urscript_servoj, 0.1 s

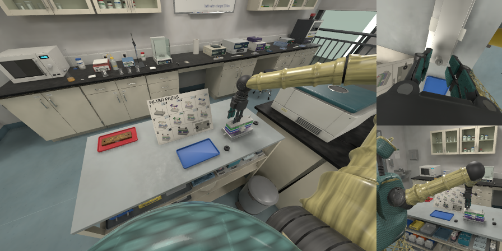R joints 143 58 22 110 -71 -64 -69, 659 -454 159, 0 0 -100, -98 -19 0, 42. Torso joints 684. Base. Head -14 44. Camera 130 -20 686, 70 -17 -69, -24 -97 0
servoj([2.4913, 1.0158, 0.3822, 1.9219, -1.2434, -1.1207, -1.2042])
rq_move(160)
set_torso([0.684])
set_base([0.000, 0.000, 0.0000])
set_head([-0.2412, 0.7681])

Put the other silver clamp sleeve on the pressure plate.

servoj([2.5056, 1.0273, 0.3904, 1.8434, -1.2079, -1.1741, -1.2894])
set_base([0.000, 0.000, 0.0002])
